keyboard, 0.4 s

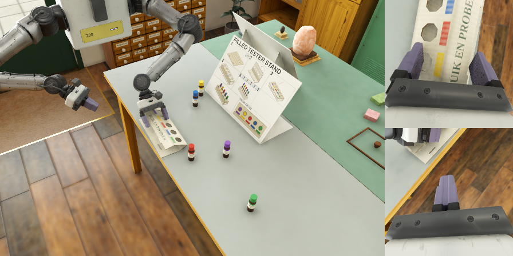R -392 862 955, 84 48 -23, -26 0 -97, 0. L -144 943 957, 37 71 -61, -86 0 -52, 80. Base. Camera 986, 1 72 70, 100 -1 0

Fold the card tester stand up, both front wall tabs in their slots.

R> d10 f3 L> r6 z3
